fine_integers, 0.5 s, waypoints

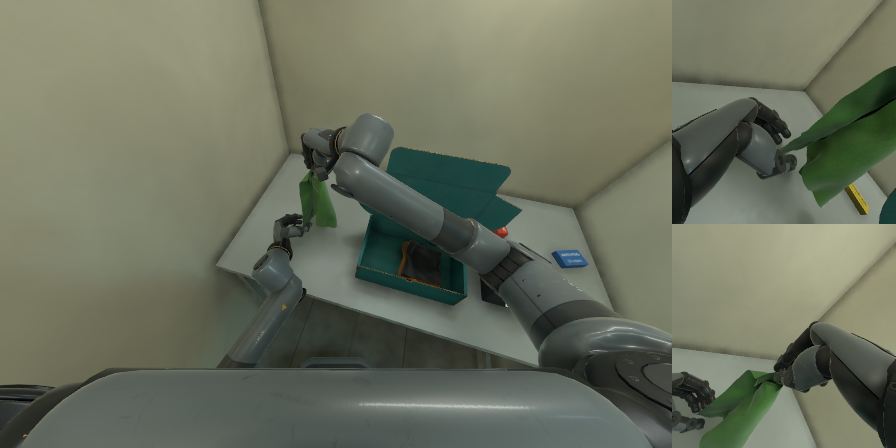R 576 60 305, 26 21 -94, 74 57 34, 0, tips 16 38 124, 24 51 125, 6 50 125, -14 43 56. L 535 103 111, 66 -64 -39, -62 -76 20, 27, tips 17 -26 123, 26 -70 125, 6 -70 125, -14 -68 121. Base. Head 0 54. Camera 123 0 679, 58 0 -81, 0 -100 0
57589,5984,30517,13040,26555,4688,0,1635,3797,12434,2383,5130,12515,560,4956,12469,-1361,4332,5612,53537,10313,11105,21742,-6192,13134,2688,1669,-2633,12309,2558,-6953,12454,560,-6988,12452,-1450,-6837,12077,0,0,0,13,9487

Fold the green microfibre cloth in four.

57596,6015,30593,13005,26579,4693,0,1906,5949,11636,2279,4074,12098,560,4066,11986,-1341,4341,5613,53946,9915,10867,21754,-6193,13118,2564,1673,-2603,12294,2560,-6772,12453,560,-6848,12452,-1481,-6786,12079,-4,-2,-8,10,9485
